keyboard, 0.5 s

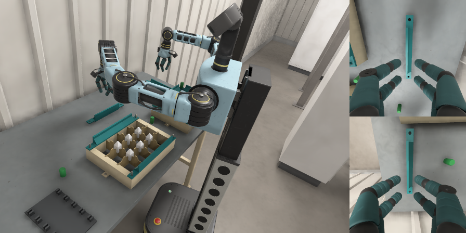R 25 609 1388, 0 100 0, -55 0 -84, 24, tips 19 -20 131, 19 20 131, -19 19 131, -19 -19 131. L -241 610 1006, 0 100 -1, -84 0 54, 23, tips 19 20 131, 19 -20 131, -19 -20 131, -19 20 131. Base. Camera 760, 10 57 81, 99 -17 0

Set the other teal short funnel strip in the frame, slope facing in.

L> d2 f28 s2
